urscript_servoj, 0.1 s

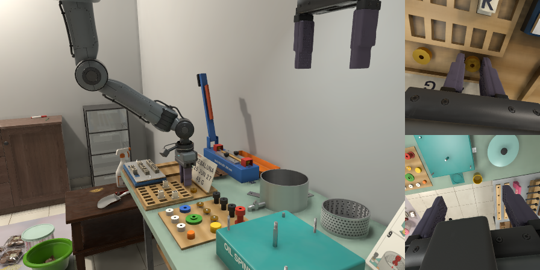R joints -27 118 4 127 -55 5 137, 339 -412 460, 0 0 -100, 0 -100 0, 94. L joints -2 5 -7 63 -11 -60 17, 358 242 25, 0 0 -100, 0 100 0, 27. Torso joints 733. Base. Camera -26 -740 455, 41 88 -23, 90 -43 -2
servoj([-0.4729, 2.0621, 0.0679, 2.2180, -0.9567, 0.0935, 2.3836]) # right
rq_move(0) # right
servoj([-0.0292, 0.0954, -0.1189, 1.1009, -0.1883, -1.0528, 0.2896]) # left
rq_move(181) # left
set_torso([0.733])
set_base([0.000, 0.000, 0.0000])

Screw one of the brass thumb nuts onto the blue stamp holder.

rq_move(212) # left
